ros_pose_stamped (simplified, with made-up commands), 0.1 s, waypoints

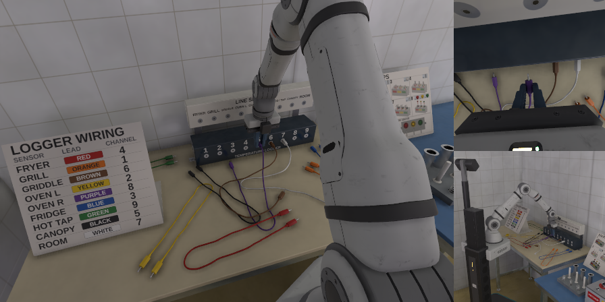R 561 -320 88, 12 -5 -99, -42 -91 -1, 14. Base. Camera 70 199 568, 65 -49 -58, -63 -78 -5
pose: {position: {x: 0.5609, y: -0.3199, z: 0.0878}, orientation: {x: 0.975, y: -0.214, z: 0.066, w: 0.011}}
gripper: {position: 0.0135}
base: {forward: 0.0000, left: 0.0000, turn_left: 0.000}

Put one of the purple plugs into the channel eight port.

pose: {position: {x: 0.5335, y: -0.3773, z: 0.0936}, orientation: {x: 0.975, y: -0.214, z: 0.065, w: 0.012}}
gripper: {position: 0.0000}
base: {forward: 0.0003, left: 0.0000, turn_left: 0.000}
